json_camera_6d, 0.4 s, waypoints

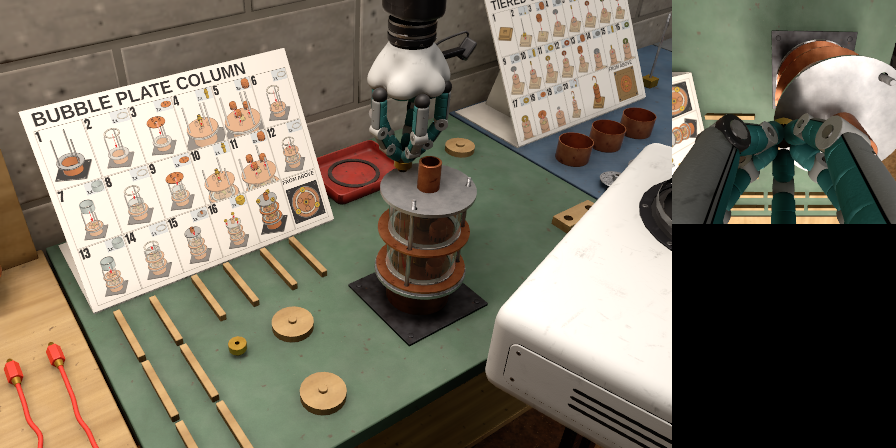R 93 -104 888, 0 81 59, -33 56 -76, 10, tips 0 -13 147, 12 -4 146, 8 10 147, -8 10 147, -12 -4 147. Base. Camera 679, 0 -80 -60
{"arm": {"position": [0.093, -0.104, 0.888], "rotation": [0.943, 0.195, -0.271, -0.333, 0.559, -0.759], "gripper": 0.010, "thumb": [0.000, -0.013, 0.147], "index": [0.012, -0.004, 0.146], "middle": [0.008, 0.010, 0.147], "ring": [-0.008, 0.010, 0.147], "little": [-0.012, -0.004, 0.147]}, "base": [0.000, 0.000, 0.000]}

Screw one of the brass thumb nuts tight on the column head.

{"arm": {"position": [0.093, -0.099, 0.891], "rotation": [0.936, -0.209, 0.284, 0.352, 0.554, -0.754], "gripper": 0.009, "thumb": [0.000, -0.012, 0.146], "index": [0.012, -0.004, 0.146], "middle": [0.008, 0.010, 0.147], "ring": [-0.008, 0.010, 0.147], "little": [-0.012, -0.004, 0.147]}, "base": [0.000, 0.000, 0.000]}
